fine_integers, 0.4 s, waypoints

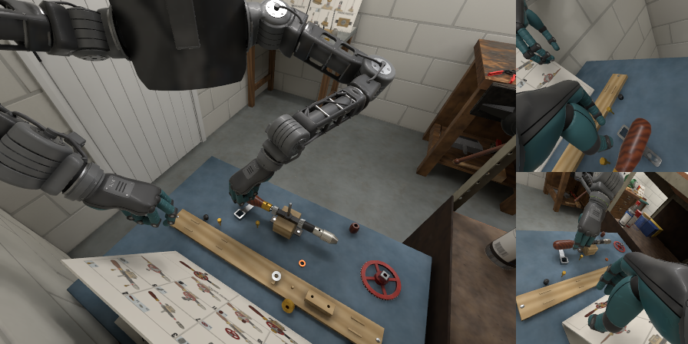R 486 -125 192, 0 0 -100, 18 98 0, 42, tips 15 18 124, 23 76 125, 6 76 125, -10 40 66. L 408 85 97, 1 0 -100, -20 98 0, 11, tips 15 -28 125, 15 -65 125, 6 -43 75, -10 -41 66. Base. Camera 785 28 614, -66 16 -73, 23 97 1
48585,-12472,19245,2805,31253,-41,4236,1541,1825,12427,2350,7558,12542,594,7563,12532,-1008,4036,6564,40839,8548,9730,-3083,31186,-45,1063,1462,-2848,12474,1510,-6480,12497,623,-4342,7462,-1005,-4070,6573,0,0,0

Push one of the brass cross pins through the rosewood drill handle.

48573,-12478,19251,2810,31251,-14,4242,1527,1836,12427,2346,7549,12540,592,7560,12530,-1012,4095,6529,41861,1163,6531,-1514,31251,-12,1038,1472,-2900,12429,1462,-6527,12517,616,-4330,7459,-1004,-4070,6583,4,-2,0
